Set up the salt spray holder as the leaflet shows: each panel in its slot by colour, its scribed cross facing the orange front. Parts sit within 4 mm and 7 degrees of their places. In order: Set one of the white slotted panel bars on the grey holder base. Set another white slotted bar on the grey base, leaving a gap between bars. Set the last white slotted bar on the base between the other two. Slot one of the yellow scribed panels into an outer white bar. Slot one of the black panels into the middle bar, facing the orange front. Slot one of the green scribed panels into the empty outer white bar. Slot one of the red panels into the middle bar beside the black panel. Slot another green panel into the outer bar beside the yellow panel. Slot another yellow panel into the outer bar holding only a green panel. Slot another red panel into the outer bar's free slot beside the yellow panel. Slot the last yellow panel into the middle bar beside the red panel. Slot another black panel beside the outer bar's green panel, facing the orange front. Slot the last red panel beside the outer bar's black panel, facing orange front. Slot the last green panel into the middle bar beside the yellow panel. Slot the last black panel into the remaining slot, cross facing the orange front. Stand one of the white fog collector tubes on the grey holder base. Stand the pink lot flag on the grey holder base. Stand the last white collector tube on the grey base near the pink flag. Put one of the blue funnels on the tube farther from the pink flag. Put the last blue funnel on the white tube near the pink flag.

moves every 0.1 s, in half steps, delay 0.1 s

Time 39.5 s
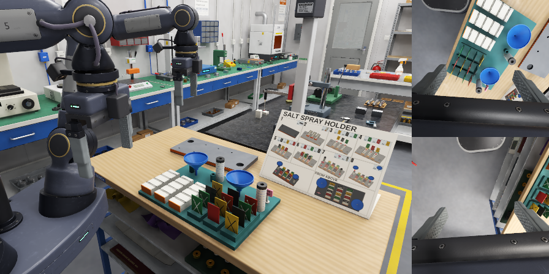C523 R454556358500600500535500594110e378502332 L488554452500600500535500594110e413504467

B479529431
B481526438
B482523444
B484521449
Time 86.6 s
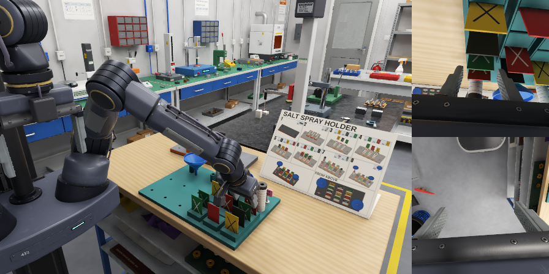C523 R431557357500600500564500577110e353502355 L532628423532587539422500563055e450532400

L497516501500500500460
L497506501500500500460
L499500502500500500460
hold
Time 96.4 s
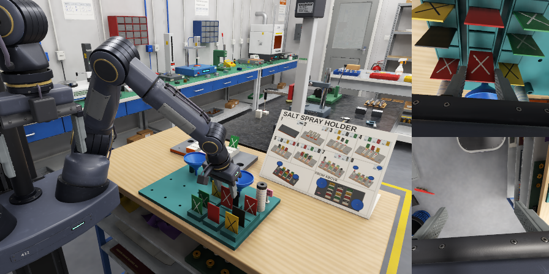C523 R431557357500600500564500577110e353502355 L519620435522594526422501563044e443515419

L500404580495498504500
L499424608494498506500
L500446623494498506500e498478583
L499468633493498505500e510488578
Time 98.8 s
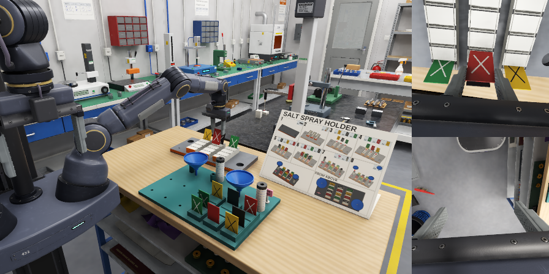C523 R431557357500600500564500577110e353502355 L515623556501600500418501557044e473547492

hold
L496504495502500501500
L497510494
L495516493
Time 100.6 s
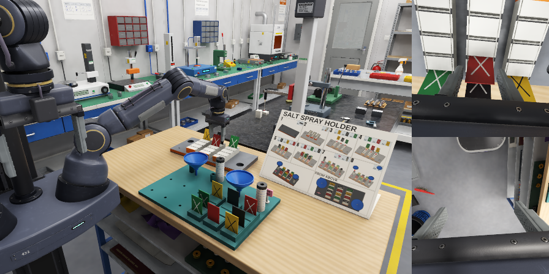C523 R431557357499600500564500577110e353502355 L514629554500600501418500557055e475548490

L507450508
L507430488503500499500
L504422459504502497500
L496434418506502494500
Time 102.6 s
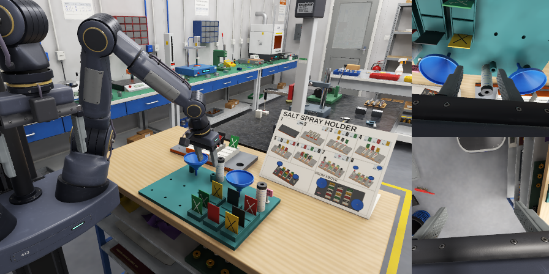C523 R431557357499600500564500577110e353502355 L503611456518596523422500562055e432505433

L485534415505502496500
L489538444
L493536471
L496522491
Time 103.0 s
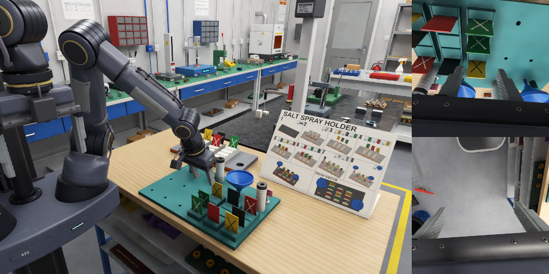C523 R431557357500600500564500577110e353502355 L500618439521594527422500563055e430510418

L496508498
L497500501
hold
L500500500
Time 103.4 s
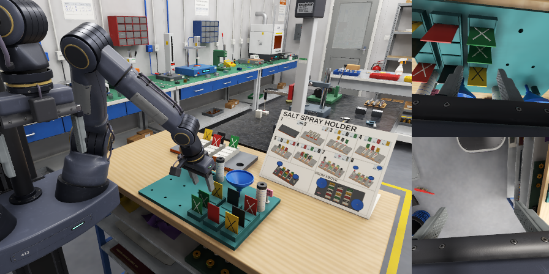C523 R431557357500600500564500577110e353502355 L500621438521594526422500563055e431511416

L500516500501500498500
L500534500
L500542500
L499538502
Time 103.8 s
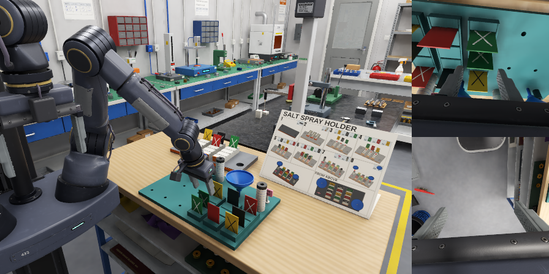C523 R431557357500600500564500577110e353502355 L500626438522594527422500563055e433513414

L497526501
L497514501500500500460
L498506499500500500460
L500502500500500500460
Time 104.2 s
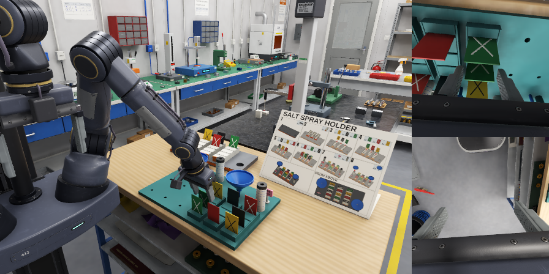C523 R431557357500600500564500577110e353502355 L500631438522594527422500563055e438516412

hold
L497498501498500499460
L497498501498500499490
L497494501500500500490
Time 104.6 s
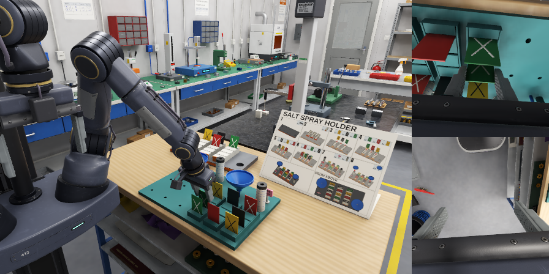C523 R431557357500600500564500577110e353502355 L500631437522594527422500563044e438516412

L499478502500500500490
L499458502
L498436508
L497418519499500502500
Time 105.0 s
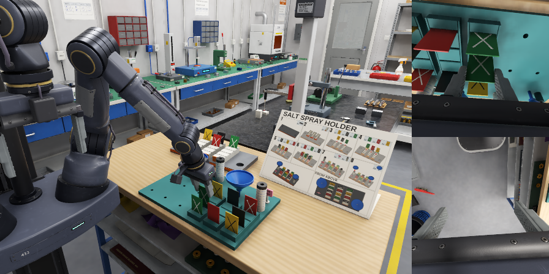C523 R431557357500600500564500577110e353502355 L500626438522594526422500563044e435514414

L499410547498500504500
L499412577496498503500
L501432603495498504500
L502450619494498506500
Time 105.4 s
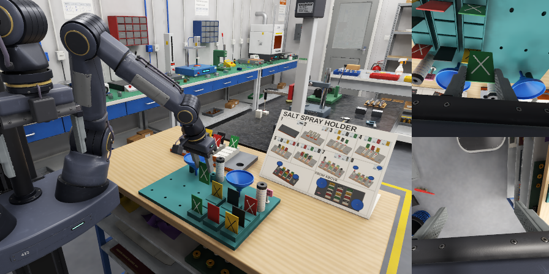C523 R431557357499600500564500577110e353502355 L500608449520595524422501563044e427506427

L502470624494498506500
L502480628493498505500
L501490625494498503500
L501494625495498504500
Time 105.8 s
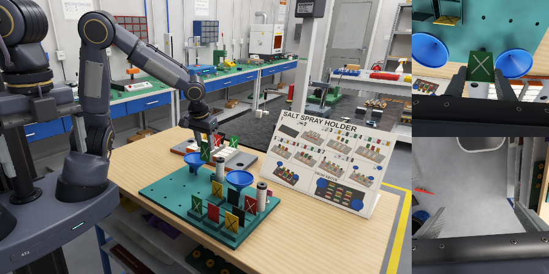C523 R431557357500600500564500577110e353502355 L501602475516597519421501562044e428502448

L500498609495498504500
L499498590495498504500
L500498580496498503500
L499496581496498503500
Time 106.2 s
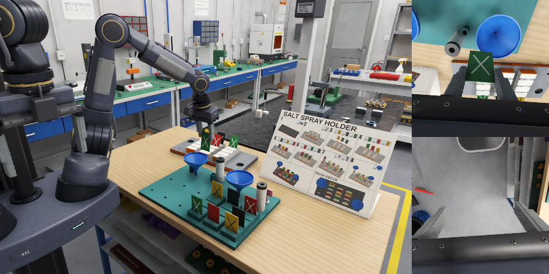C523 R431557357500600500564500577110e353502355 L502602499512598515420501561044e432504465

L499498586496498503500
L498498592495498504500
L500498602494498503500
L499498611494498503500
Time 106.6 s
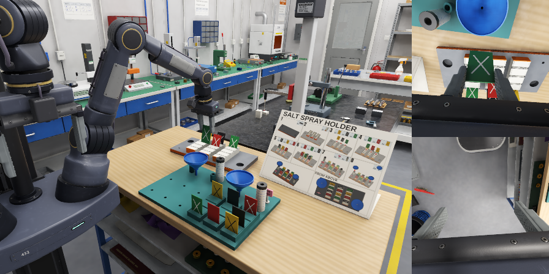C523 R431557357500600500564500577110e353502355 L502602515509599511420500560044e441507463

L499500620494498503500
L498502626494498506500
L496506625494498506500
L495512620495498504500
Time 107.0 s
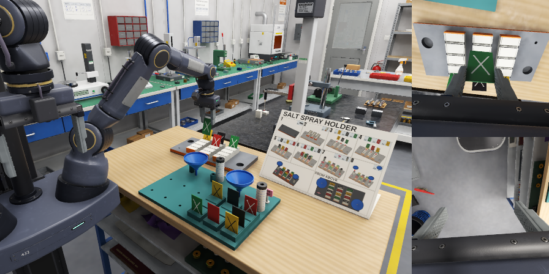C523 R431557357500600500564500577110e353502355 L503602540505600506419500559044e458519471

L492524612494498503500
L489536601494498503500
L485554583496498503500
L483568557499498502500
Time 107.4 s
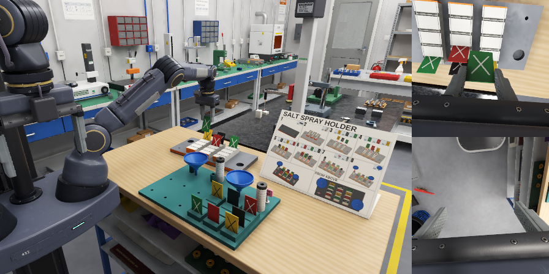C523 R431557357500600500564500577110e353502355 L502609563501600501419501558044e467537490

L484566525499498502500
L484556505
L490532497
hold
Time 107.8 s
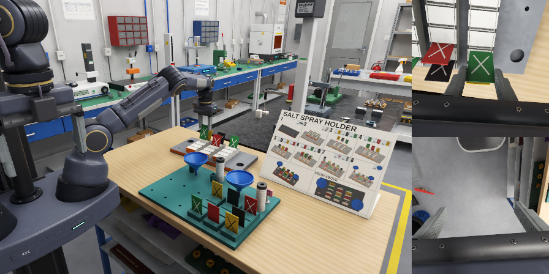C523 R431557357500600500564500577110e353502355 L499622568500600500418500557044e469547497

hold
hold
L496504495
L495510493503500499500
L495514493
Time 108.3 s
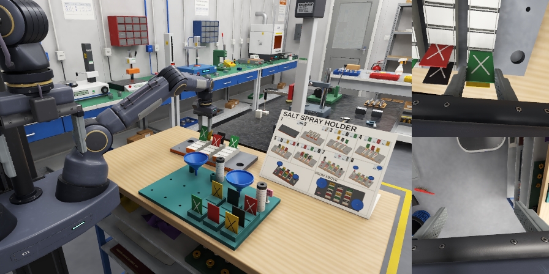C523 R431557357500600500564500577110e353502355 L499624567500600500418500557044e469546496

L493516492e509504491
L493520492
L493522492
hold
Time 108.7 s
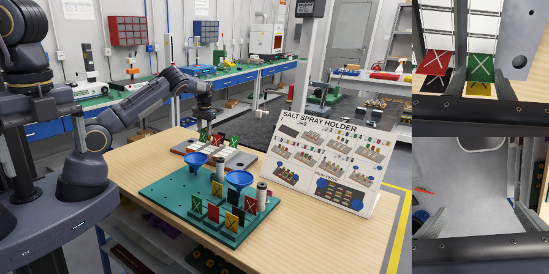C523 R431557357500600500564500577110e353502355 L498627565500600501418500557044e471547495

L496502498
hold
hold
L496500498500500500511
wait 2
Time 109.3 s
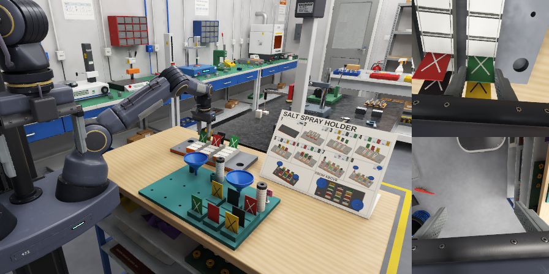C523 R431557357500600500564500577110e353502355 L498629565501600501418500557044e471547494

hold
L502484505
L505458512
L513434498
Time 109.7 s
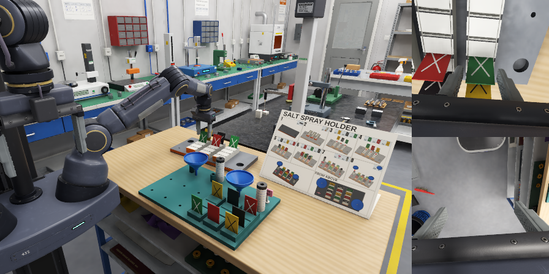C523 R431557357499600500564500577110e353502355 L499627566500600501418500557055e470546495

L518420467501500498500
L524426426505500496500
L521450393507502495500
L519472372507502495500
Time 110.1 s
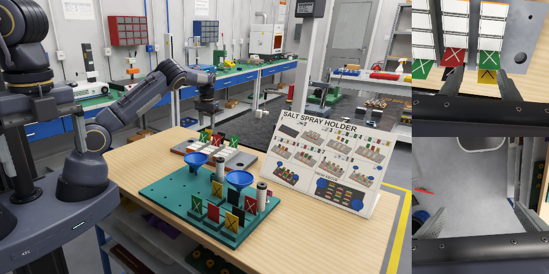C523 R431556357500600500564500577110e353502355 L502614559502600503418500557055e469537488

L516484365505502496500e469426406
L514492364505502496500
L512496368506502497500
L513496366505502496500
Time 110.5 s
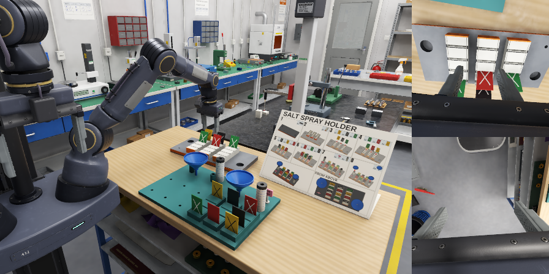C523 R431557357499600500564500577110e353502355 L507610528506599508419500559055e459518464

L514496364506502494500
L515498363506502494500
L514498364506502497500e467478435
L512498363506502497500e474486427
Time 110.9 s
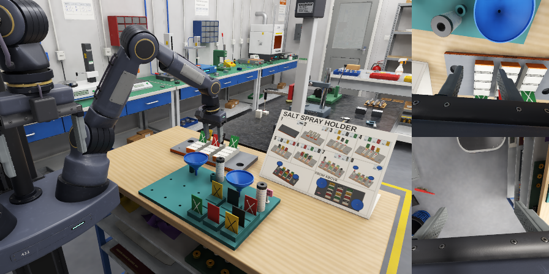C523 R431557357499600500564500577110e353502355 L510610500510599513420501560055e449510452

L512498363505502496500e475492423
L513498366506502494500
L513498366506502494500
L512498363505504496500
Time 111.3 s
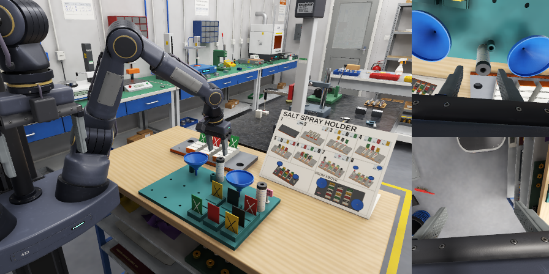C523 R431557357499600500564500577110e353502355 L513610472514597517420500561055e444509435

L512498368505502496500
L515500367507502495500
L513502371507502495500
L512506372505502496500
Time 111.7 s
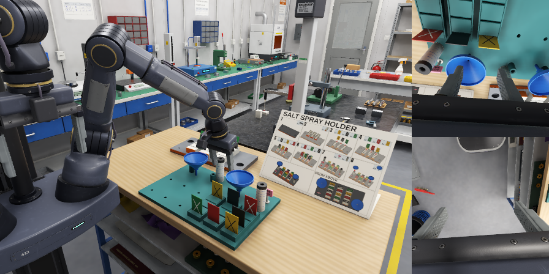C523 R431557357499600500564500577110e353502355 L516610447517596521421500562055e441512421

L512510377505502496500
L512520386505502496500
L510530397505502496500
L506538421
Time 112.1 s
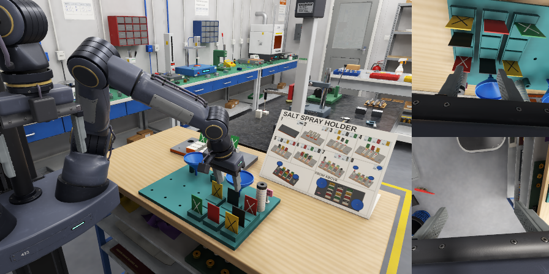C523 R431557357500600500564500577110e353502355 L519614419521594526422500563055e438523402

L503540452501502498500
L501532480
L499516493
hold
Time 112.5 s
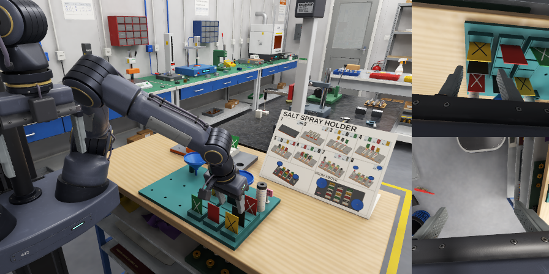C523 R431557357500600500564500577110e353502355 L520621409522594527423500563055e439528397

hold
hold
L499516502
L501536503
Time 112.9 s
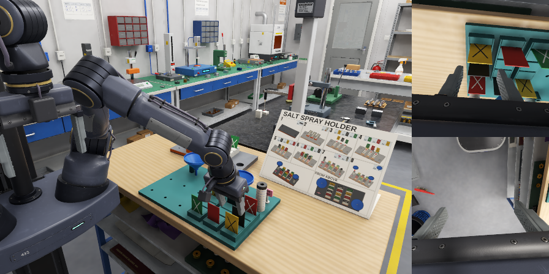C523 R431557357500600500564500577110e353502355 L520622409522594526423500563055e439528397

L501544503
L499540502
L497528501
L496516503500500500460
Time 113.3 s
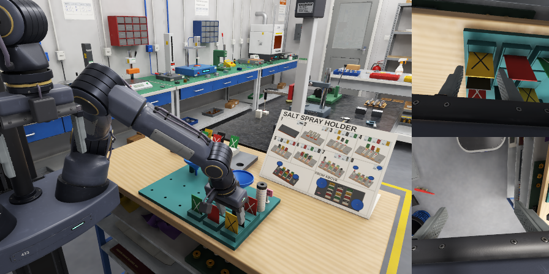C523 R431557357500600500564500577110e353502355 L521631409522594527423500563055e442532395

L499506502500500500460
L499500502500500500460
hold
L497498501500500500460
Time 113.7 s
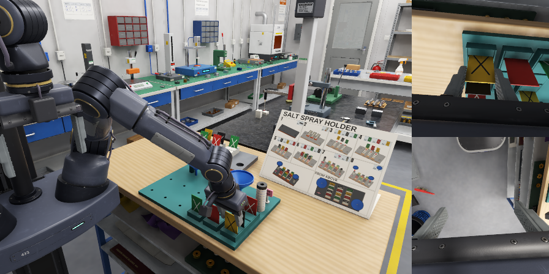C523 R431557357500600500564500577110e353502355 L521632409522594527423500563044e443533395

L497498501500500500490
L497494501500500500490
L497478501500500500490
L498454504
L500426509e480470516
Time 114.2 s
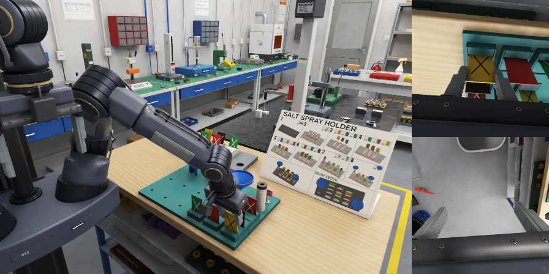C523 R431557357500600500564500577110e353502355 L521629409522594527423500563044e441531396

L500408521e477462526
L503402549497498501500e486452547
L507404579494498503500e497446564
L510422608493498505500e511448576
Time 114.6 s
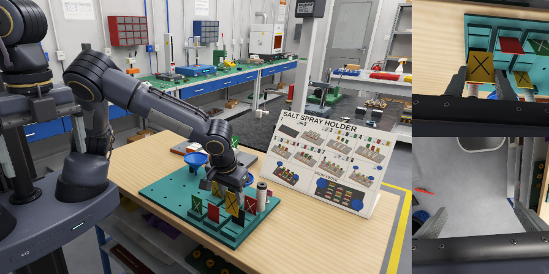C523 R431557357500600500564500577110e353502355 L521610416521594525422501563044e438520405

L512444622494498506500
L513466632494498506500
L512478634493498505500
L513488636493498505500
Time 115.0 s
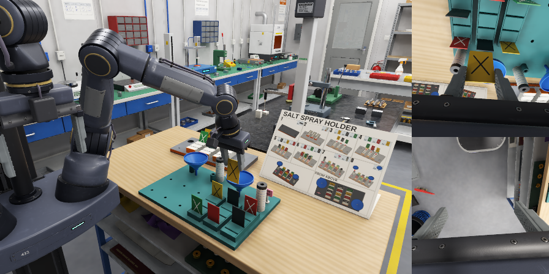C523 R431557357500600500564500577110e353502355 L524600441517596521422500562044e443513423

L513494636493498505500
L512498634494498503500
L511498635494498503500
L513498632493498505500
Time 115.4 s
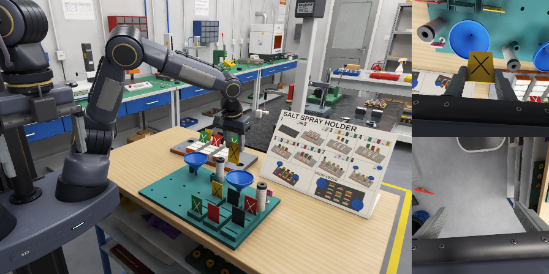C523 R431557357500600500564500577110e353502355 L527599470513598515421501561044e452513439

L511498635493498505500
L513498636493498505500e559540564
L511496635493498505500e561548564
L512498634493498505500e560558573
